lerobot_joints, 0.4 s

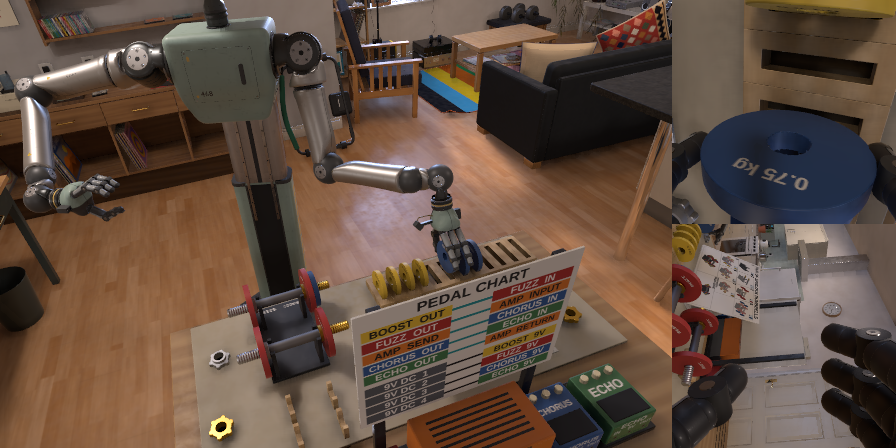R joints 36 86 -75 103 17 65 66, 442 -274 370, 18 98 4, -1 -3 100, 45, tips 0 -32 145, 23 31 146, 0 31 146, -23 31 147. L joints 16 4 58 90 19 -88 -58, 417 623 94, 28 10 -95, -90 -31 -30, 92, tips 0 58 145, 23 -89 140, 0 -51 147, -23 -88 140. Torso joints 922. Base. Camera 1453 372 980, -81 -5 -59, -1 100 -8
{"right_j1.pos": 35.7, "right_j2.pos": 85.5, "right_j3.pos": -75.2, "right_j4.pos": 103.0, "right_j5.pos": 17.3, "right_j6.pos": 64.8, "right_j7.pos": 65.9, "right_grip.pos": 36, "right_thumb_x.pos": 0.0, "right_thumb_y.pos": -32.0, "right_thumb_z.pos": 145.1, "right_index_x.pos": 23.0, "right_index_y.pos": 30.8, "right_index_z.pos": 146.1, "right_middle_x.pos": 0.0, "right_middle_y.pos": 30.6, "right_middle_z.pos": 146.3, "right_ring_x.pos": -23.0, "right_ring_y.pos": 30.5, "right_ring_z.pos": 146.5, "left_j1.pos": 16.1, "left_j2.pos": 3.8, "left_j3.pos": 57.5, "left_j4.pos": 90.2, "left_j5.pos": 18.7, "left_j6.pos": -88.2, "left_j7.pos": -57.8, "left_grip.pos": 73, "left_thumb_x.pos": 0.0, "left_thumb_y.pos": 58.2, "left_thumb_z.pos": 145.1, "left_index_x.pos": 23.0, "left_index_y.pos": -88.8, "left_index_z.pos": 139.9, "left_middle_x.pos": 0.0, "left_middle_y.pos": -51.2, "left_middle_z.pos": 147.1, "left_ring_x.pos": -23.0, "left_ring_y.pos": -87.8, "left_ring_z.pos": 140.3, "t1.pos": 921.8, "forward.pos": 0.0, "left.pos": 0.0, "turn_left.pos": 0.0}

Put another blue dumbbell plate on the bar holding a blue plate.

{"right_j1.pos": 35.7, "right_j2.pos": 85.5, "right_j3.pos": -75.2, "right_j4.pos": 102.8, "right_j5.pos": 17.4, "right_j6.pos": 64.9, "right_j7.pos": 66.0, "right_grip.pos": 36, "right_thumb_x.pos": 0.0, "right_thumb_y.pos": -32.4, "right_thumb_z.pos": 145.2, "right_index_x.pos": 23.0, "right_index_y.pos": 30.9, "right_index_z.pos": 146.0, "right_middle_x.pos": 0.0, "right_middle_y.pos": 30.7, "right_middle_z.pos": 146.2, "right_ring_x.pos": -23.0, "right_ring_y.pos": 30.5, "right_ring_z.pos": 146.5, "left_j1.pos": 11.7, "left_j2.pos": 5.8, "left_j3.pos": 46.7, "left_j4.pos": 103.3, "left_j5.pos": 24.6, "left_j6.pos": -100.0, "left_j7.pos": -51.9, "left_grip.pos": 61, "left_thumb_x.pos": 0.0, "left_thumb_y.pos": 27.8, "left_thumb_z.pos": 143.5, "left_index_x.pos": 23.0, "left_index_y.pos": -79.1, "left_index_z.pos": 144.7, "left_middle_x.pos": 0.0, "left_middle_y.pos": -8.2, "left_middle_z.pos": 139.1, "left_ring_x.pos": -23.0, "left_ring_y.pos": -81.5, "left_ring_z.pos": 143.8, "t1.pos": 922.0, "forward.pos": -0.1, "left.pos": -0.1, "turn_left.pos": 0.0}
